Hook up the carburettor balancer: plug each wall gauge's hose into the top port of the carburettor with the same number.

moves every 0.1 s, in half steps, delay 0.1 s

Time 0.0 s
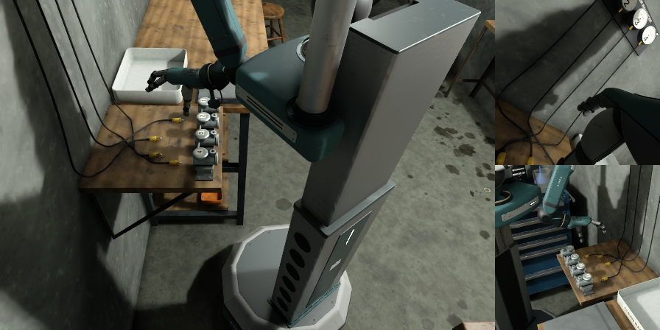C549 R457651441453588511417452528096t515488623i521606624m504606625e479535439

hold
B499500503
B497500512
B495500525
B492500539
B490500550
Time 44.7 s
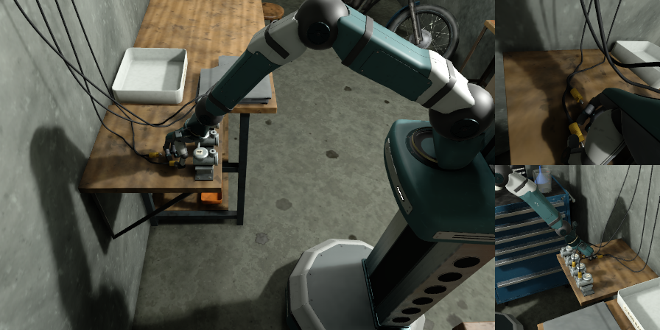C549 R458697422485591461436521574009t518529606i518562608m506544574e543578408

R500502500501496497500t500503500
R500502500501496497500t500501500i500499500
R500500500503494497500t500501499i501495499m500500499
R496502500508484494500t500504497i501492497m500500497
R488502498513474490500t500502498i501495498
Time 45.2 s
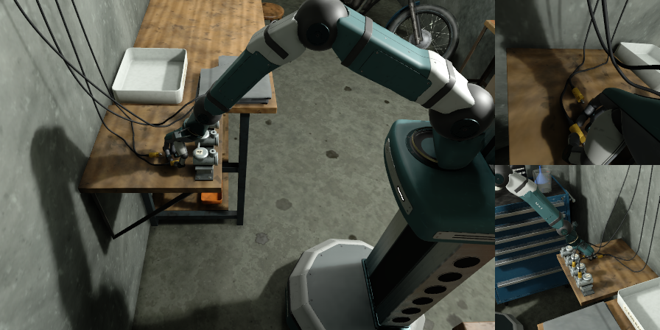C549 R458698422491593464431520570005t518532606i518559607m506544573e542579408

R484502498516468491500t500503499m500500497
R484502498517466493500t500503500i500498500m500500497
R487502499518466497500m500500497
R487502499519466498500i500497499m500500497
R487504499518468501500t501503499i501496499m500500497
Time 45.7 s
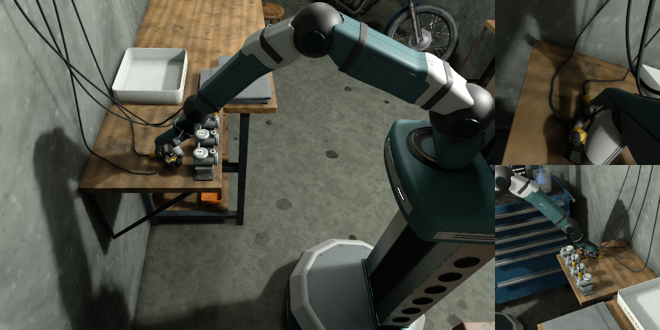C549 R455698423505597478414515549002t518534606i518558607m507544568e541582407

R487504499519468505500t501504498i501495498m500500497
R488506498520468506500t501505498m500500497
R488506497521470508500t500506497i501494497m500500497
R488506497522472510500i501493497m500501498
R490506498523472514500t500506497
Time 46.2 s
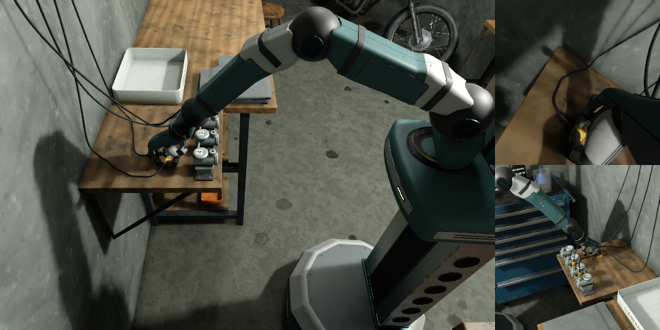C549 R451698423502600498403502525001t518534605i519557607m507544564e540583406

R490506498524472516500m500501499
R490506498523476514500
R496506500515486509500
hold
R501506502501500502500
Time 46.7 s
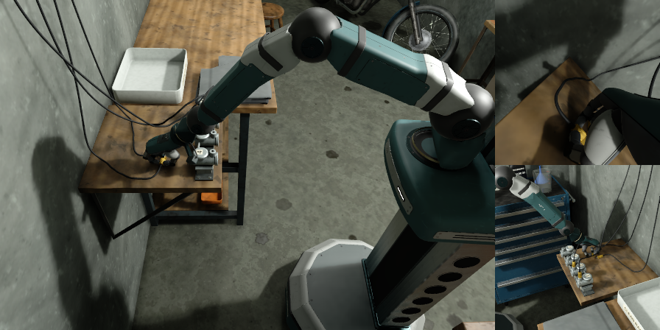C549 R449698423491599513401490508002t518534605i519557607m507545563e540583405

hold
hold
hold
R500494496498502501500t501508496i502491495
R502478490495504504500t501516492i503485491m500500501
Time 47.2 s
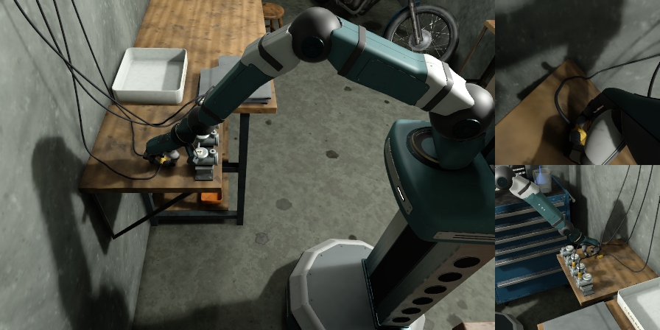C549 R449698423490599513401489508002t518534605i519557607m507545563e540582405

R503444481490510513500t502519489i504482488
R504414474484516518500t502515492i503485491m500500499
R504404479481520521500t501511494i502489493m500501498
R503412488479522522500
R504420494477522523500t501513492i503487491
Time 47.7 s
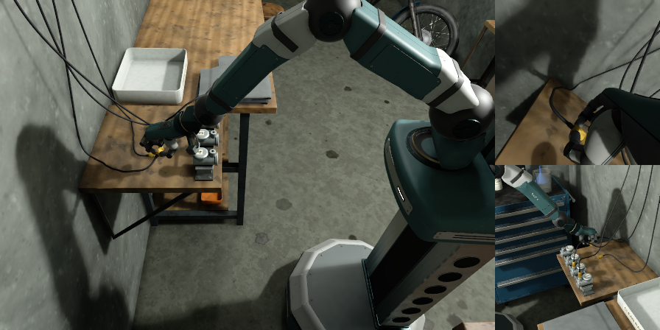C549 R449678418476597501406476524002t518535606i520557608m507546562e547568402

R504424498478522525500t502516491i502484490m500500501
R505428502478520525500t502518489i503483488
R508434503475520524500
R514444507475520524500t501514492i503487491m500500499
R521454513475520524500t501509495i502490494
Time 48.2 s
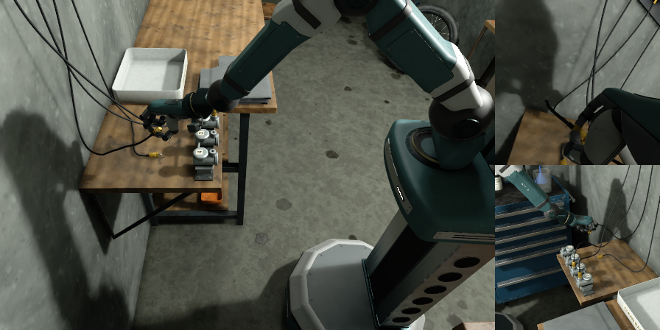C549 R450659418454588488419465548002t519535606i518557608m507546562e555557402

R527462517475520524500t501511494i502489493
R531468517475518524500t501513492i503487491
R537476519476518526500t501516491i503485490m500500501
R540482522476518526500t502518489i504483488
R544488527476518526500t502520487i504481486
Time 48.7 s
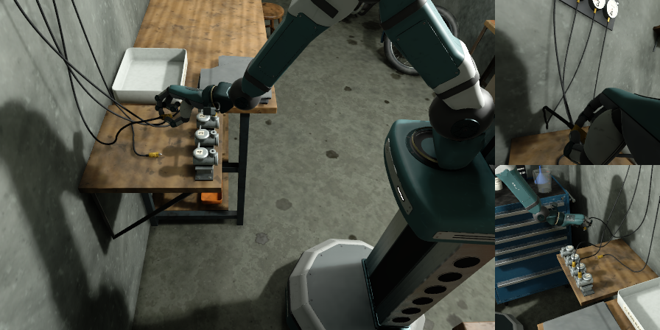C549 R458651422433571479438462568002t519535606i519557608m507546562e559552404

R547494528476516526500t502521486i504480485
R551498528476516526500t502519488i504482487
R552502530476516526500t502521486i504480485
R555508531477516527500
R552512530477514527500
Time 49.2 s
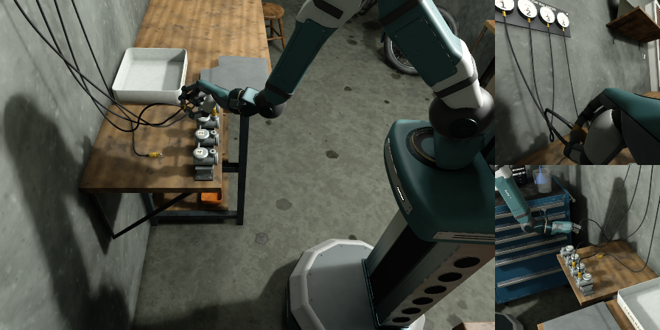C549 R471649430416548477458466584001t519535606i519557608m507546562e559554409

R549516529475514528500
R547518528475512528500
R543524525476510530500
R537532521479508531500
R524548516479504531500
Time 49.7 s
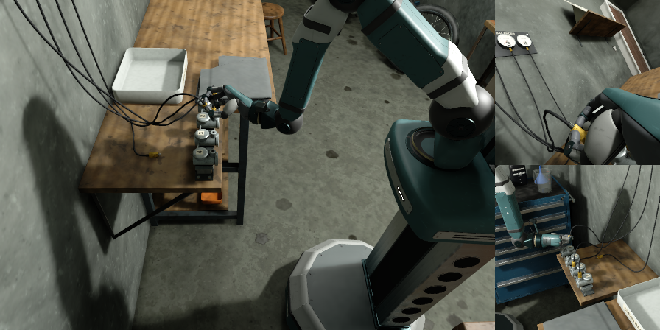C549 R483654436404520479474478594001t519535606i519557608m507546562e553566416

R516558511476502530500t502519487i504481486
R508558508479500527500t501515490i503484489m500500499
R503552503484498522500t501511493i502488492m500500498
R501540502488498518500t501508495i502491494m500500499
R502530499492498512500
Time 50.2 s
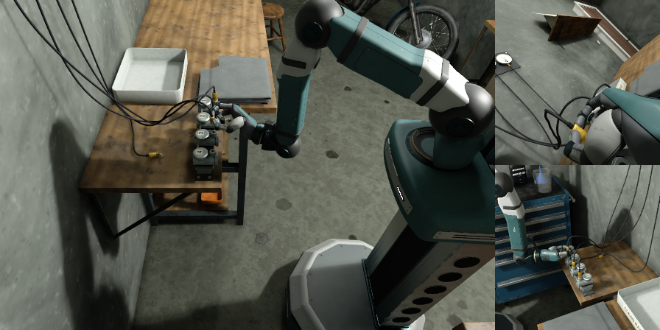C549 R484666438403494477478489597001t518535606i521557608m507546561e544587421

Ri499490494m500500501
R500504500
R501500502500500500500
hold
hold
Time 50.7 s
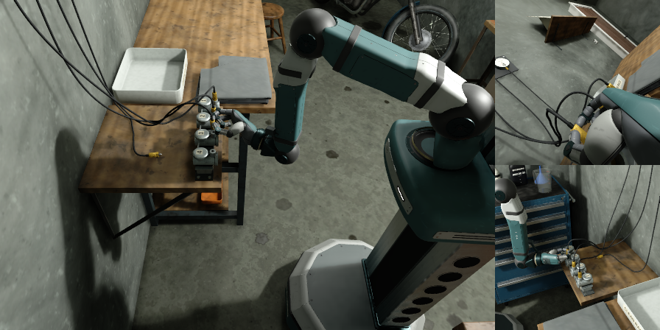C549 R485668438403491477478490597002t519535606i518557607m507546562e543590421

hold
hold
hold
hold
hold
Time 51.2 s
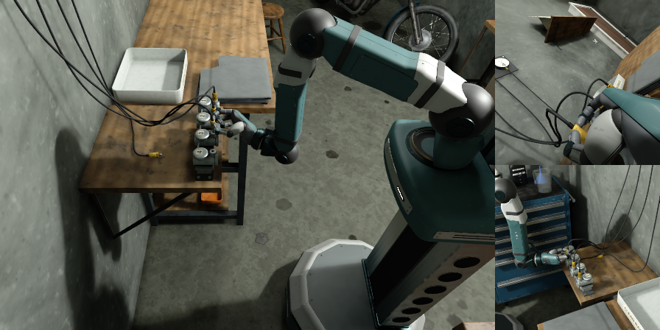C549 R485668438403491477478490597002t519535606i518557607m507546562e543590421

hold
R500502500493498505500
R499504503490498511500
R499506503488498514500
R499508503490498511500
R501510502
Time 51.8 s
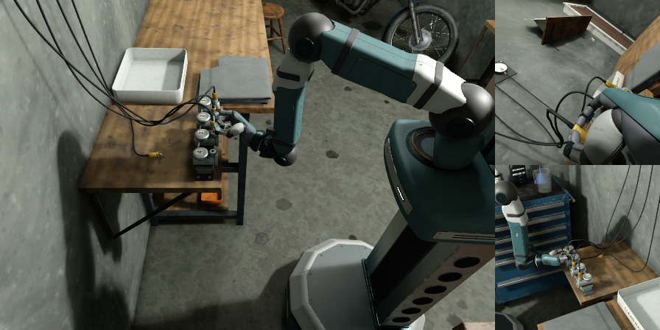C549 R485669438404483477477495597002t519535606i518557607m507546562e542594422

R501512502497500503500
R502510499
R502510495500500500500
Rt500511495i503488493m500499501
Rt500513493i503486491
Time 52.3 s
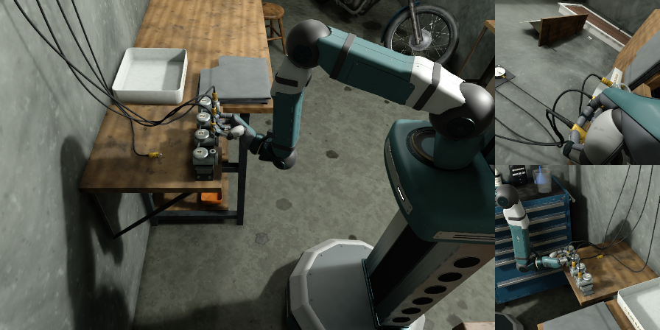C549 R485671438405480476477496597002t520535605i518557607m507546562e542597422

Rt500515491i503484489
Rt500517490i504482488
Rt500520488i504481486
Rt501521487i504480485
hold
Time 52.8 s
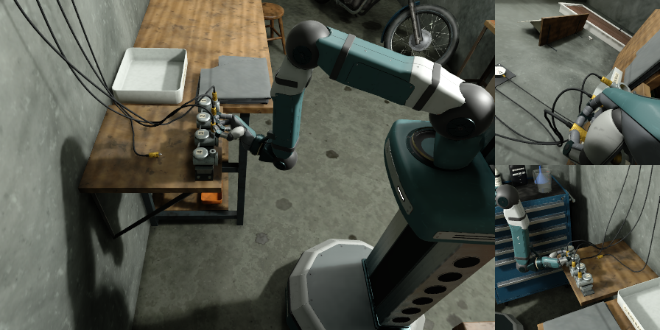C549 R485671438405480476477496597001t520535606i519557608m507545563e542597422

Rt501520487
hold
hold
hold
R500510500
R502514499
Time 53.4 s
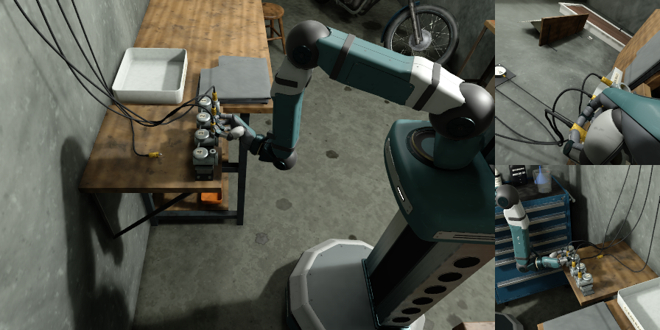C549 R485671438405480476477496597000t520536606i519557608m507545563e541597422

R502520499
R502524499
R501526497
R501530497
R501532497
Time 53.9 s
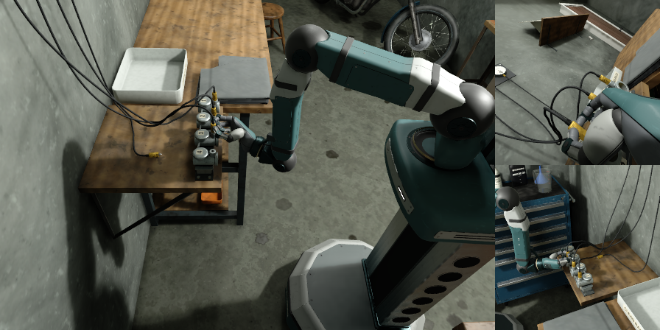C549 R485674437405480476476495597000t523536606i518557608m507545563e541600422

R503532497497500499500
R504522498
hold
hold
R503510501
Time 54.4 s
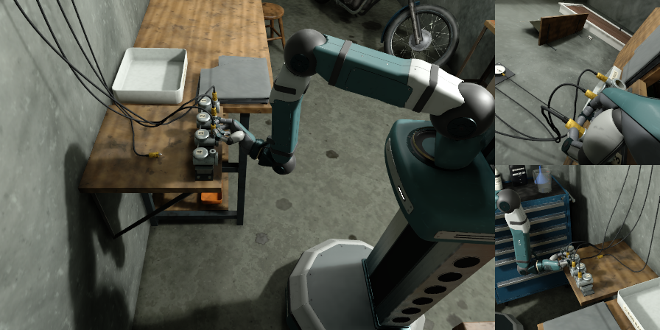C549 R485675437405480476476495597000t522536606i519558608m507545563e541602422

R503502501
R501498502
R502494504
hold
hold
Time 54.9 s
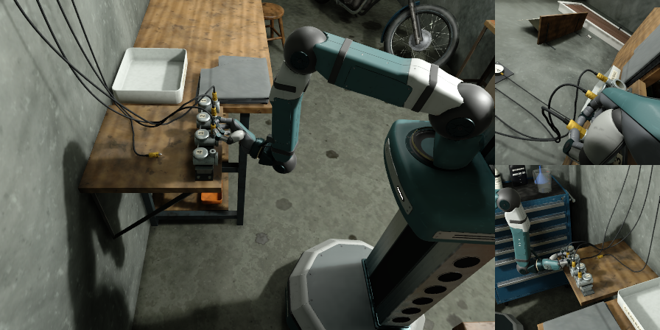C549 R485675437405481476476497597000t520536606i518558608m507545563e541600422

hold
R502498504t500511494i502488493
R502500504t500501500i500499500
Rt500498500i500502500
Rt500496500i499504500
Rt499492500i499509499m500499503
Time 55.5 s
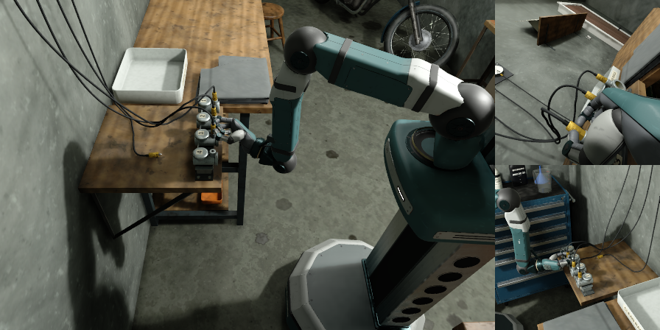C549 R485674438405480476477497597004t520533606i518559608m507545563e541600422

Rt498491501m500499506
Rt497495500i499505500
R499500498t498499500i500501500m500500506
Rm500500506
Rt500501500
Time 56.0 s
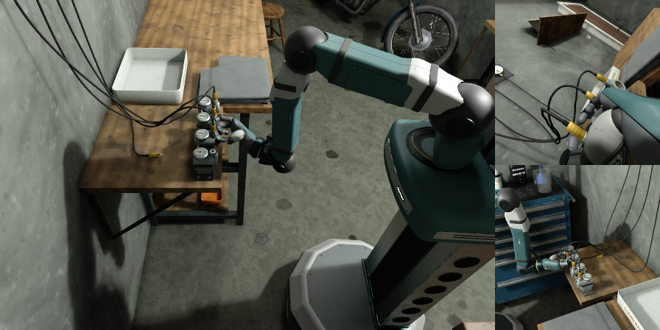C549 R485674438405480476477497597014t518526607i517567608m507544571e541600422

R510494502501502497500t500499500i500502500
R528480505503504497500
R537456506504506489500t499498500i499503500m500500501
R535434505509506476500
R525422502512506468500i500501500
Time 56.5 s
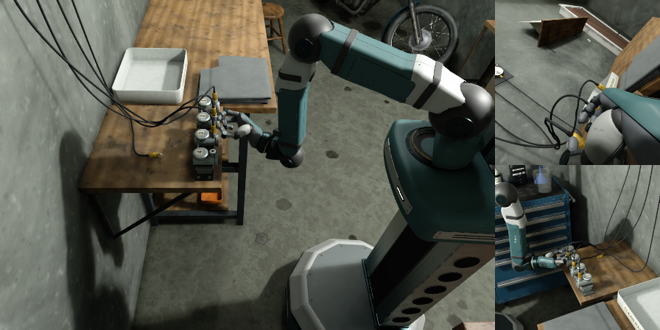C549 R491666439403490480480495598017t517525607i517569608m507543574e545587423

R514424496514504466500
R494436492515500465500
R476452489515496465500
R460466483516492467500
R447478479516488467500
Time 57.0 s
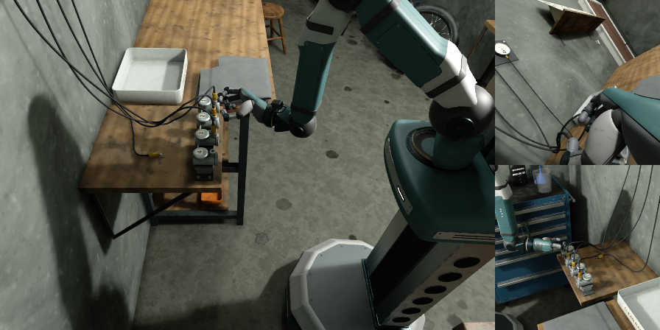C549 R488653437405523479476488596017t517524607i517570608m507544574e557559416

R436486478514486468500
R428492475514484468500
R423500474514484468500
R421506473515482469500
R423512474515482469500
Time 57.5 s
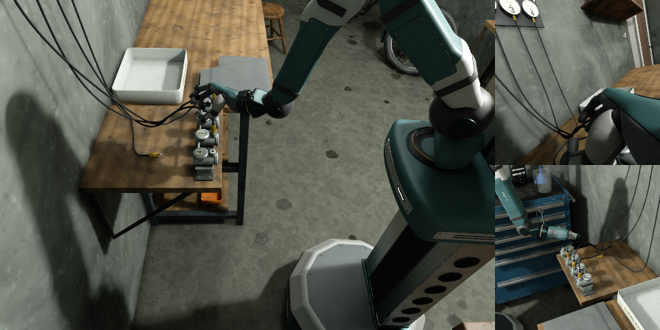C549 R470653430419552472459484590017t517524607i517570608m507544574e561552408

R429520476517482469500
R436530478517482469500
R442542482515482469500
R452558484516482471500
R465576489516482471500
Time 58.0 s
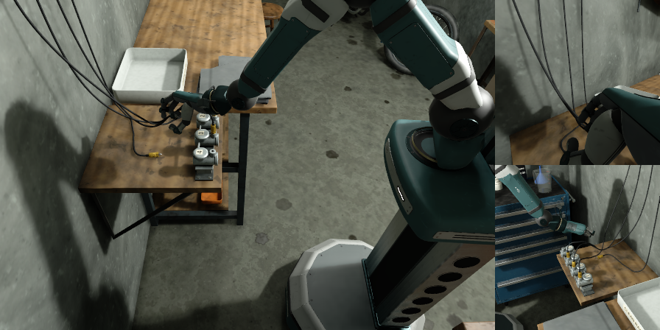C549 R455663424442576470440485579017t517524607i517570608m507544574e554558406

R478590494516482471500
R488596498512484473500
R491594504512486477500
R491580510509488481500
R488556518507494486500
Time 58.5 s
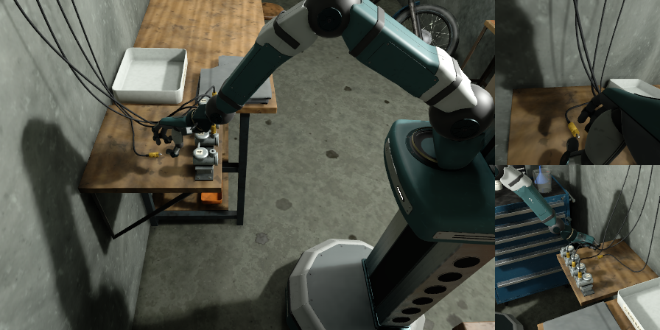C549 R451687424465590473427492568017t517524607i517570608m507544574e545574408

R484526524
R485508522
R492500512
R498500505
hold
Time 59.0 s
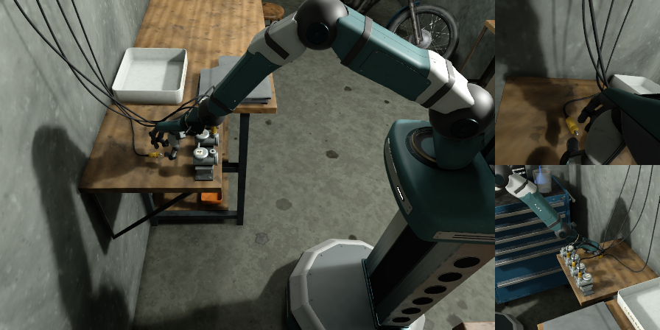C549 R449691428468591474426493567017t517524607i517570608m507544574e543578409

hold
hold
R491504504
R481510506
R472512510
R468510512
